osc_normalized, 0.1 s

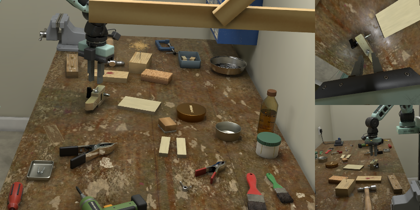R 532 345 998, 0 0 -100, 84 -55 0, 24. Camera 622 -1276 1651, 7 91 -41, 100 -5 6

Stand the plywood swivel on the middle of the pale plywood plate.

[0.003, -0.005, -0.029, -0.001, 0.002, -0.014, 0.56]
